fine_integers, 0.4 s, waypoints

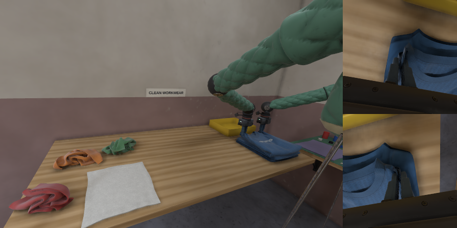R 725 -497 83, 0 0 -100, 0 -100 0, 7. L 725 -290 83, 0 -1 -100, 0 -100 1, 8. Base. Camera -50 702 531, 87 -40 -28, -40 -91 7
72523,-49703,8342,-31412,-12,20,677,72492,-29001,8275,31351,36,-53,771,0,0,0

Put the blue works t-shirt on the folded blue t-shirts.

73827,-49847,6172,-31421,-35,-17,727,73841,-28781,6263,31349,53,-2,660,-3,-4,0
